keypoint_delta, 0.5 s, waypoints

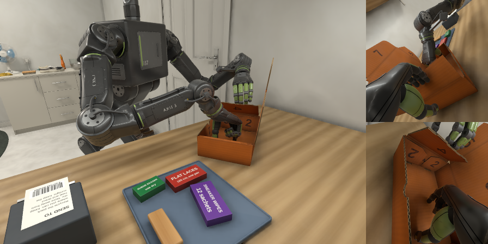R 143 332 619, 7 99 -10, 86 -1 51, 48, tips 13 2 124, 14 86 125, 6 44 73, -10 41 65, -21 40 58. L 221 242 771, 1 93 -36, 31 34 89, 53, tips 15 -12 124, 21 -79 125, 4 -82 125, -12 -82 122, -28 -84 109. Base. Camera 349, -1 38 93, 100 3 0

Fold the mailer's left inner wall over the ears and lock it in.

R496519497504500504497500499t502504501i500500501m500500499r500500500l500499499 L489534472501501503498497495t500499500i501497500m500501500r500502500l500501500 B500500500
